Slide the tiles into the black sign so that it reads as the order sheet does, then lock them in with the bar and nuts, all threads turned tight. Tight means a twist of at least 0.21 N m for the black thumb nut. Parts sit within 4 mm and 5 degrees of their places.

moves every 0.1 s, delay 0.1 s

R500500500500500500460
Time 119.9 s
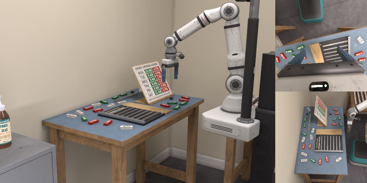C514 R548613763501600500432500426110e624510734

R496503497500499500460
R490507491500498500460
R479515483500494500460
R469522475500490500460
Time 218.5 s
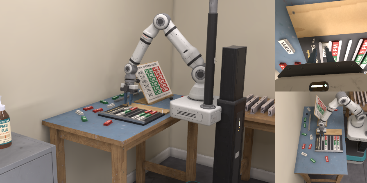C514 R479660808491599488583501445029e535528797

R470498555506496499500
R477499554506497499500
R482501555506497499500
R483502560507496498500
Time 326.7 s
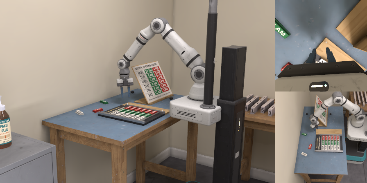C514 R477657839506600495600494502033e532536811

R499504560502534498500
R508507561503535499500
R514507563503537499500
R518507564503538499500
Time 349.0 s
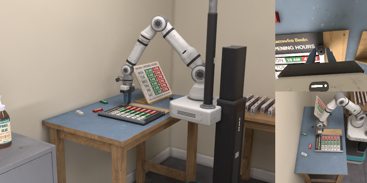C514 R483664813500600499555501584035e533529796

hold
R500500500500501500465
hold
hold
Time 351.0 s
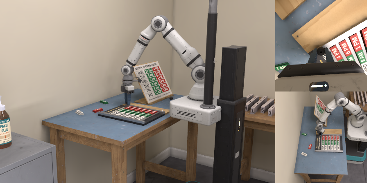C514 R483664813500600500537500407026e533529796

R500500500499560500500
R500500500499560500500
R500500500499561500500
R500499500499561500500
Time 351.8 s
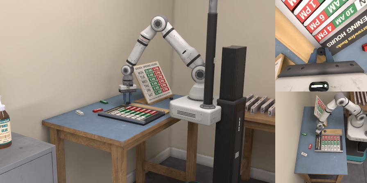C514 R483664813500600499401500484026e533529796

R500499500500560500500
R500499500499560500500
R500500500499560500500
R500500500499560500500
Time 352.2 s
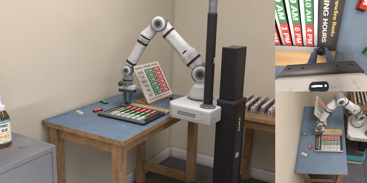C514 R483664813500600499422500562026e533529796

R500500500500560499500
R500500500499560499500
R500500500499560500500
R500499500500548500500
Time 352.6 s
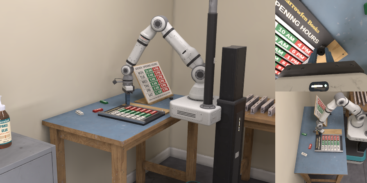C514 R483664813500600499493501600026e533529796

R500499500500526500500
hold
hold
hold
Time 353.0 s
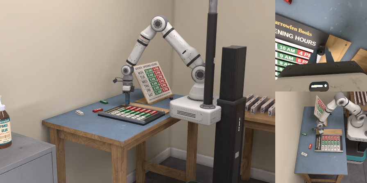C514 R483664813500600500516500599026e533529796

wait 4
R500498500500500500510
R500498500500500500509
hold
hold
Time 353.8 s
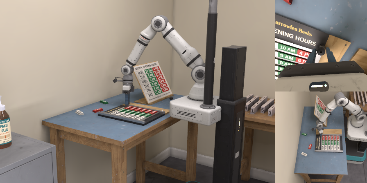C514 R483663813500600500516500599035e533529796

R501501500500487500500
R501500500500463500500
R501500500500444500500
R500500500500437500500
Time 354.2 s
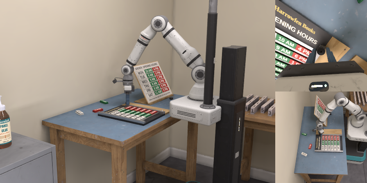C514 R483664813500600500484500599035e533529796

R500500500500436500500
R500500500500436501500
R500499500500436501500
R500500500501436501500
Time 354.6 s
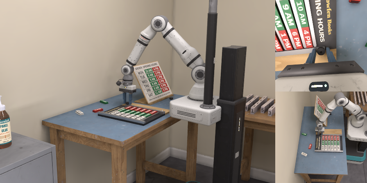C514 R483664813500600499408500540035e533529796

R500500499501436500500
R500500499500436500500
R500499500500437500500
R500500501500437500500
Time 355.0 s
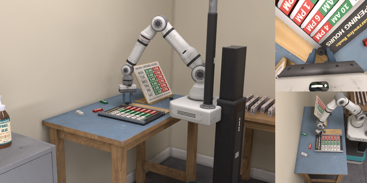C514 R483664813500600499411499454035e533529796

R500500500501436500500
R500500500501436500500
R500499500500436501500
R500500500500436501500
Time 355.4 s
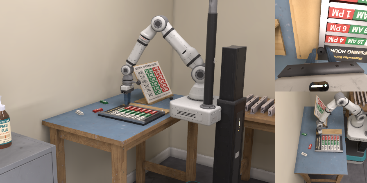C514 R483664813500600499480499402035e533529796

R500500500500436500500
R500500500501436500500
R500499500501436500500
R501500500501436501500
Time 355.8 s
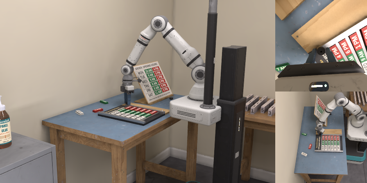C514 R482664813500600499554499416035e533529796

R500500500500436501500
R500500500500437500500
R500500500501437500500
R500500500501436500500
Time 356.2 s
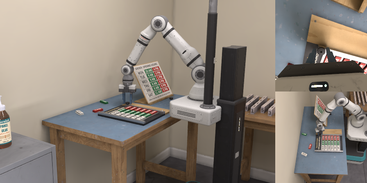C514 R483664813500600499600500500035e533529796

R500499500500436501500
R500499500500436500500
R501500500500449500500
R500500499500473500500
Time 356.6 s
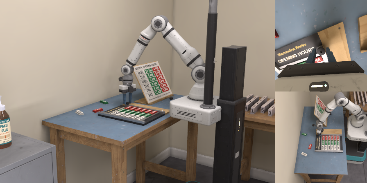C514 R483664813500600500571500570035e533529796

R500500500
hold
hold
hold
hold
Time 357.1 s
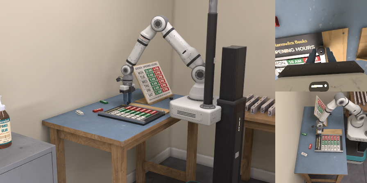C514 R483664813500600499562500579035e533529796

hold
hold
hold
R500500500500500500465
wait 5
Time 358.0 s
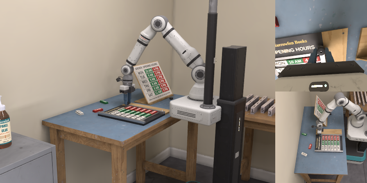C514 R483664813500600499562500579026e533529796

R500500500500513500500
R501500500500536500500
R501500500500555500500
R501500500500562500500
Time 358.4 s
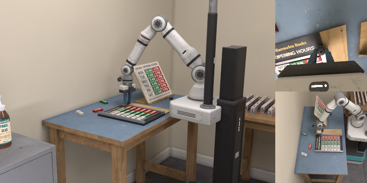C514 R483664813500600499583500556026e533529796

R501500500500564500500
R501500500499564500500
R501500500499564500500
R501500499499564500500
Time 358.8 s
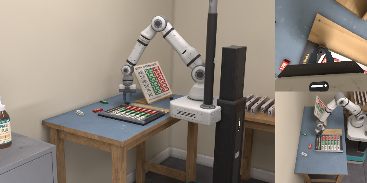C514 R483664813500600500598500482026e533529796

R501500499500563499500
R501500499499563499500
R501500499499564499500
R501500499499564500500
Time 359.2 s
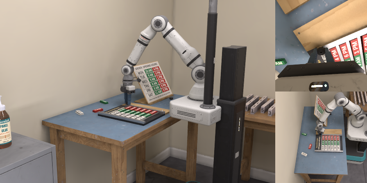C514 R483664813500600500538500408026e533529796

R501500499499564500500
R500500499499564500500
R500500499499564499500
R500500499499563499500
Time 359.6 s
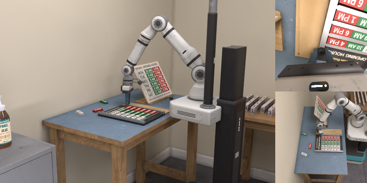C514 R483664813499600500452500412025e533529796

R500500500499563500500
R500500500499564500500
R500500500499564500500
R500500500499564500500
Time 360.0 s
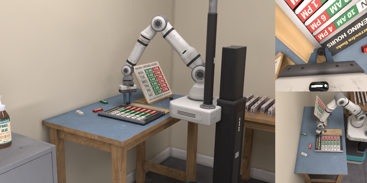C514 R483664813500600500402500481025e533529796

R500500500499564500500
R500500500499564500500
R500500500499563500500
R501500500499563500500
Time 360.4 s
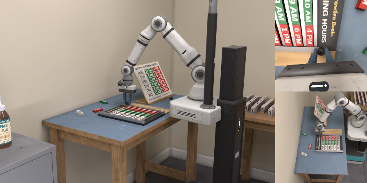C514 R483664813500600500417500555025e533529796

R501500500499564500500
R501500500499564500500
R501500500499550500500
R501500500499527500500
